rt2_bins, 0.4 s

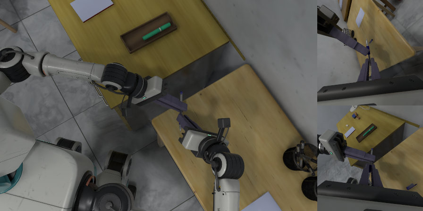R 324 -363 146, 49 47 -74, 9 -87 -49, 9. L 365 -351 127, -1 -79 -62, -23 60 -77, 8. Camera 141 -329 1022, 23 6 -97, 24 -97 0

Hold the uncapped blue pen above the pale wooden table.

0 128 128 128 128 127 128 188 128 128 128 128 128 128 255
